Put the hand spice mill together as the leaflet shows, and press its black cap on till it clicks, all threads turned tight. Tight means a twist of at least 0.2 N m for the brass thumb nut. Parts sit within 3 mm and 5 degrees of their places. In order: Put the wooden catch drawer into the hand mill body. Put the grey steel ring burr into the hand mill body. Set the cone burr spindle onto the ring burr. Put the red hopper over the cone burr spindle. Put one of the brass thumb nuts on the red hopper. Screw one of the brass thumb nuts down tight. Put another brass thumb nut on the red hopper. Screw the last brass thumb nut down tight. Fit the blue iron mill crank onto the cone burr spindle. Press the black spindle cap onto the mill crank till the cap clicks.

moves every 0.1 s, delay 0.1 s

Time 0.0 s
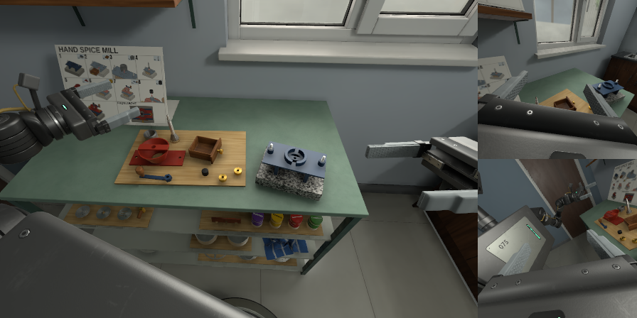C549 R550556293400507500503536593110e637596249 L430571360565509575573518434110e365606266 E522549

hold
R500498500 L500499500
R500495500e500495500 L500495500e500495500
R500489500e500489500 L500489500e500489500
R500484500e500483499 L500483500e500483499
R500479499e500479500 L500479499e500479500
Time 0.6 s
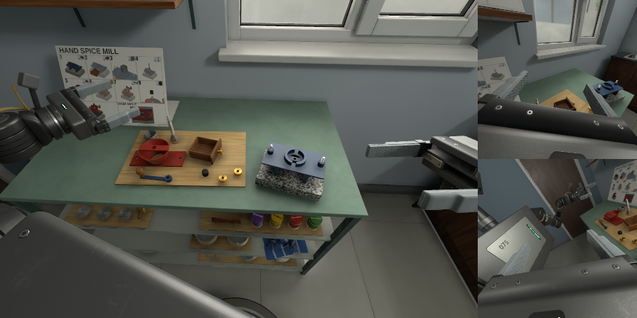C549 R550555293400507500503536593110e637595249 L430571360565509575573518434110e364605266 E522549

R500475500e500476501 L500475499e499476501
R500471500e500474503 L500472500e498473503
R500472500e500474502 L500472500e498473503
R500475500e500476501 L500475500e499475501
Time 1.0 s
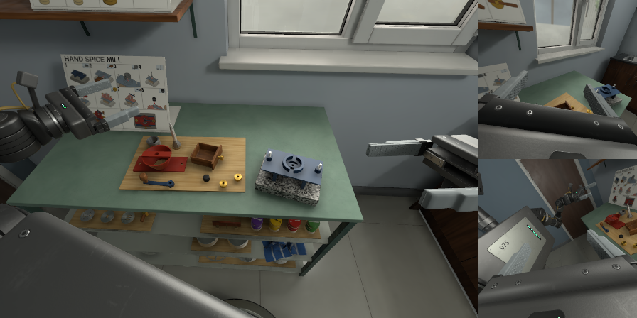C549 R550554293400507500503536593110e637595250 L430570360566509575573518434110e364605267 E522549

R500477500e500477500 L500476500e500477500
R500477500e500477500 L500476500e500477500
R500478500e500478499 L500478500e501478500
R500477500e500478500 L500478500e500478500
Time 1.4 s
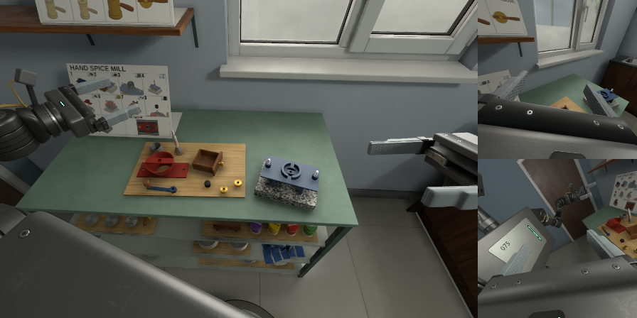C549 R550554293400507500503536593110e637595250 L430570360566509575573518434110e364604267 E522549

R500478500e500478500 L500478500e500478500
R500478500e500478499 L500478500e500478500
R500479499e500479499 L500479499e501479499
R501478499e500478500 L500478499e500478500
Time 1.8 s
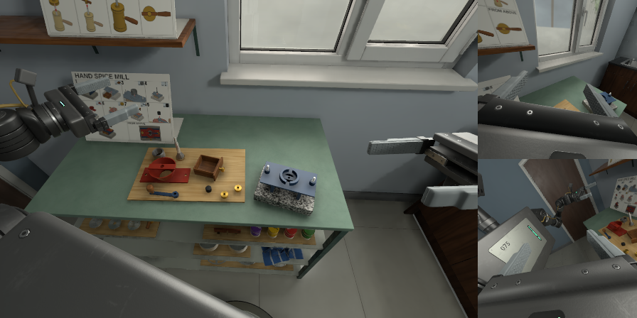C549 R550554293400507500503536593110e637595250 L430570360566509575573518434110e364604267 E522549

R500478500e500479500 L500478500e500478500
R500477500e500478500 L500477500e500477500
R500477500e500477500 L500477500e500477500
R500478500e500477500 L500477500e500478500
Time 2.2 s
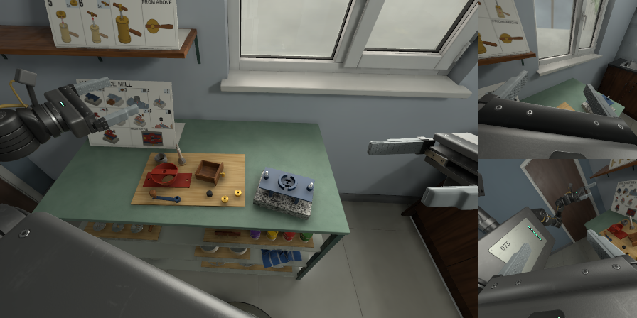C549 R550554293400507500503536593110e637595250 L430570360566509575573518434110e364604267 E522549

R500479500e500478499 L500479500e501479500
R500478500e500478499 L500478500e501478499
R500476500e500477500 L500476500e500476500
R500477500e500477500 L500477500e500477500
